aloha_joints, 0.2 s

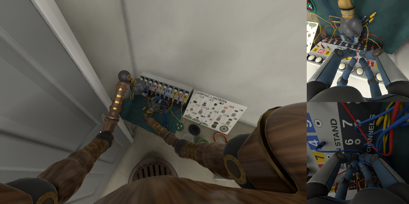R joints 2 11 -35 64 -83 -66 -30, 765 -195 63, 80 -59 -12, 35 62 -70, 4, tips 0 -13 177, 12 4 179, 0 10 178, -9 1 178. L joints 6 28 -29 99 33 -97 -43, 716 -51 253, 22 -45 -87, -15 86 -49, 18, tips 0 19 179, 19 0 179, 0 -19 179, -19 0 179. Torso joints 511. Base. Head -10 54. Camera 109 -13 945, 57 -11 -81, -18 -98 0
[0.102, 0.488, -0.509, 1.728, 0.570, -1.695, -0.747, 0.09, 0.000, 0.019, 0.179, 0.019, 0.000, 0.179, 0.000, -0.019, 0.179, -0.019, 0.000, 0.179, 0.036, 0.200, -0.618, 1.115, -1.451, -1.153, -0.519, 0.02, 0.000, -0.013, 0.177, 0.012, 0.004, 0.179, 0.000, 0.010, 0.178, -0.009, 0.001, 0.178, 0.511, 0.000, 0.000, 0.000, -0.183, 0.948]

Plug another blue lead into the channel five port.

[0.102, 0.487, -0.509, 1.731, 0.569, -1.696, -0.747, 0.10, 0.000, 0.019, 0.179, 0.020, 0.000, 0.179, 0.000, -0.019, 0.179, -0.019, 0.000, 0.179, 0.038, 0.198, -0.616, 1.118, -1.449, -1.154, -0.521, 0.00, 0.000, 0.000, 0.167, -0.012, 0.000, 0.160, 0.000, -0.011, 0.160, 0.012, 0.000, 0.160, 0.511, 0.000, 0.000, 0.000, -0.182, 0.947]
